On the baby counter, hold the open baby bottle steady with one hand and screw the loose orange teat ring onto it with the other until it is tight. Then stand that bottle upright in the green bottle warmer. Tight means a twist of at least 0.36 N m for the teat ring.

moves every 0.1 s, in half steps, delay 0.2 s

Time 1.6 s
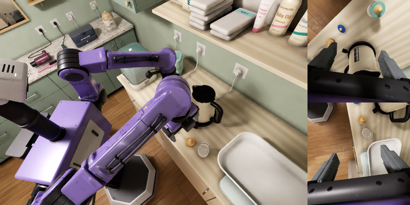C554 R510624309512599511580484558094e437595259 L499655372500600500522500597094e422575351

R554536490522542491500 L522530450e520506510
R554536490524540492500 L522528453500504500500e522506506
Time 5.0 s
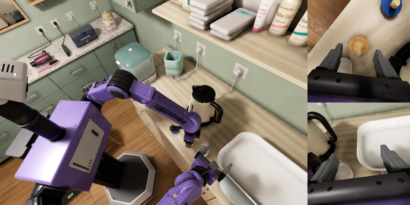C554 R544677299568546558565500424094e445626218 L518711330500600500533500594070e456600347

L500528500
L500512500
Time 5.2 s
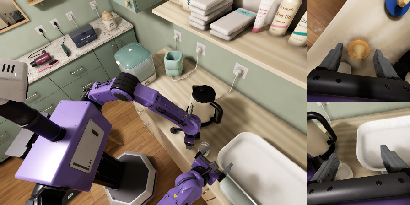C554 R545677299568546558565500424094e445626218 L519717330500600500533500594070e459604346

hold
hold
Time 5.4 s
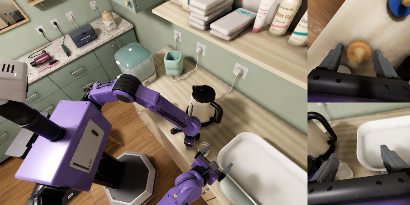C554 R545677299568546558565500424094e445626218 L518719330500600500533500594070e460606346

L500500500500500500474
hold
hold
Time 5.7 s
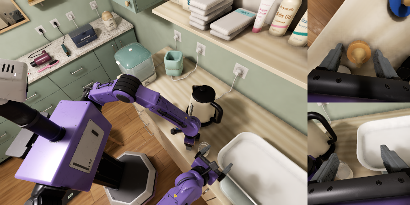C554 R544677299568546558565500424094e445626218 L519719330500600500533500594070e460606346

hold
L500496500
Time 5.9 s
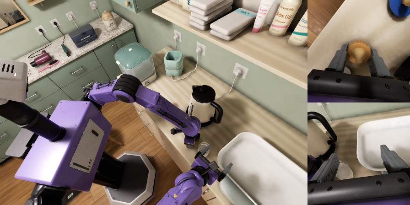C554 R544677299568546558565500424094e445626218 L519719330500600500533500594050e460606346

L500472500
L500444500500498500490
L500424500500490500500
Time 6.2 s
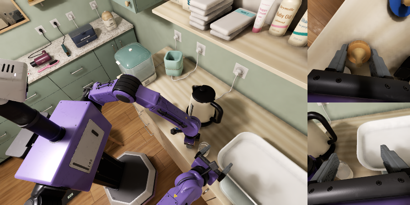C554 R544677299568546558565500424094e445626218 L519719330500600500533500594050e460606346

L498420499499478502500
L498426499499466502500
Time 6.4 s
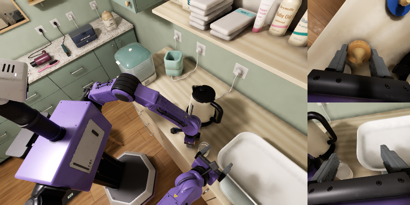C554 R545677299568546558565500424094e445626218 L519716330500600500533500595050e459604346

L500432500500458500500e474466508
L500436500500454500500e477470507
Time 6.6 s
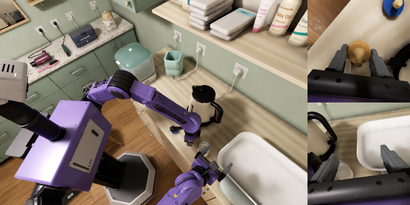C554 R544677299568546558565500424094e445626218 L519709330500600500528500596050e456600347

L501438498500452500500e478474505
L501438498499452502500e480476508
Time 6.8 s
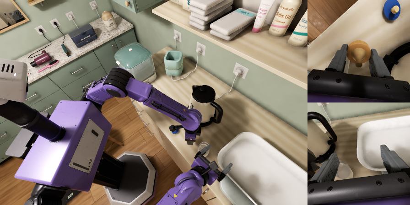C554 R544677299568546558565500424094e445626218 L518702330500600500516500599050e454597347

L501438498500452500500e480476508
L501436498500452500500
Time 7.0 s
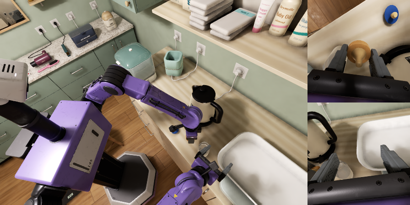C554 R545677299568546558565500424094e445626218 L519697330500600500502500600050e451594348

L501438498500452500500
L503438499500452500500e481482507
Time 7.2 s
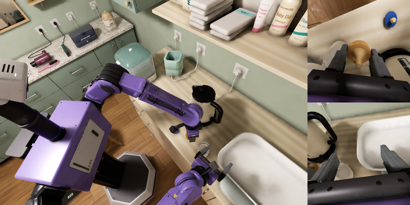C554 R544677299568546558565500424094e445626218 L519692330500600500487500599050e450592348

L503436499500454500500e484482510
L504438497500454500500e486484506
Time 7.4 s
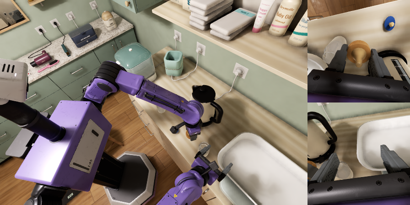C554 R545677299568546558565500424094e445626218 L519686330500600500473500596050e448590348

L505438494500452500500e486488498
L513444486500452500500e497496501
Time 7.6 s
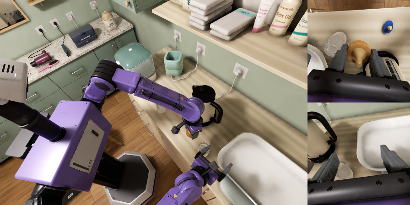C554 R544677299568546558565500424094e445626218 L519681330500600500460500591050e446589349

R496502503 L521448479500452500500e506506501
R482508518 L531458473500452500500
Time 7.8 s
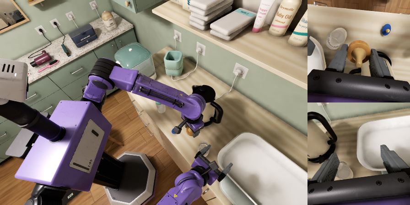C554 R544677299568546558565500424094e445626218 L519675329500600500447500585050e445587349

R468514540 L538468467500452500500
R453520557 L541480462500452500500e535536488
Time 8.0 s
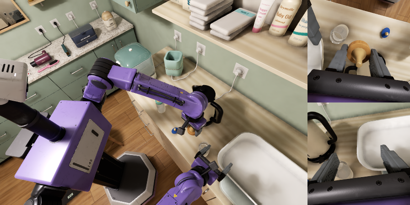C554 R544677299568546558565500424094e445626218 L521670328500600500435500576050e445587349

R447520563 L542486458500454500500e542542491
R449518560 L545492457500454500500
